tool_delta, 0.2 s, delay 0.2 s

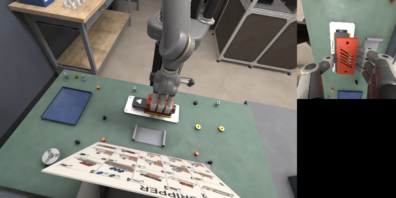R 102 515 375, 0 100 0, -17 0 -98, 52, tips 0 -38 175, 30 37 177, 0 37 178, -30 37 178. Base. Camera 641, 7 80 59, 100 -9 0

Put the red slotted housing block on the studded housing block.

R500477503500500500485t500524493i500486497m500486497r500485497 B500500500
